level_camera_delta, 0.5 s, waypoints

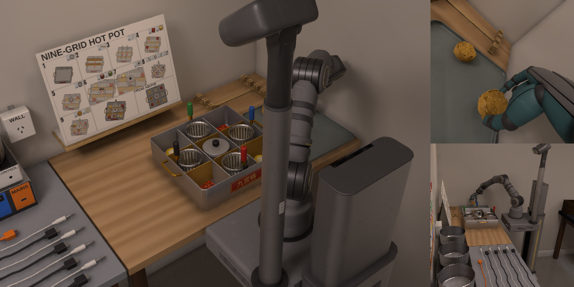R 283 1031 1513, 0 100 1, -35 -1 94, 28, tips 13 11 104, 13 68 105, 5 36 57. Base. Camera 1109, -2 62 78, 100 3 0

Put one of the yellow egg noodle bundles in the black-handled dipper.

R372456476497497499485t500509499i501492499m500500497
